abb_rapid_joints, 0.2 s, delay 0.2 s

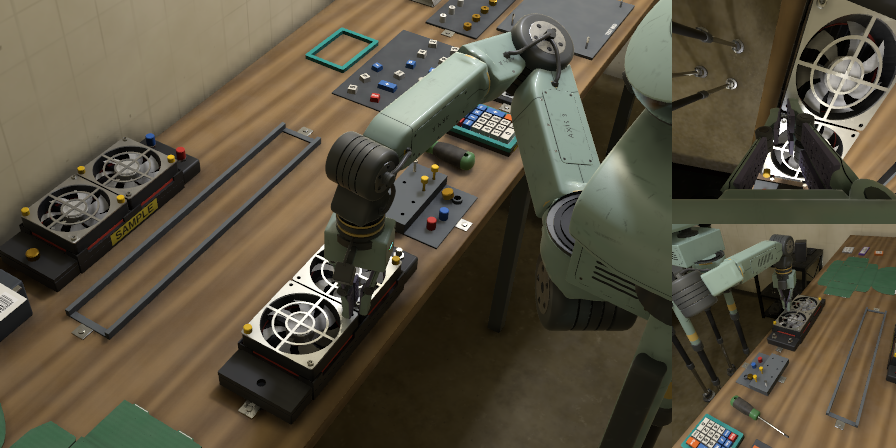R joints 53 108 -70 138 -63 89 -21, 500 110 81, 0 0 -100, 94 33 0, 8. Torso joints 574. Base. Camera 20 813 1025, 43 -59 -68, -80 -60 1
MoveAbsJ [53.0,108.3,-70.1,138.0,-63.2,88.8,-21.4], vmax, fine, tool0;
g_MoveTo 7.6;
Set_torso [574.4];
Set_base [0.0,0.0,0.0];

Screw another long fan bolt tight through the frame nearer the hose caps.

MoveAbsJ [53.6,109.0,-70.7,137.3,-63.4,88.2,33.9], vmax, fine, tool0;
g_MoveTo 0.3;
Set_base [-0.1,-0.1,0.0];
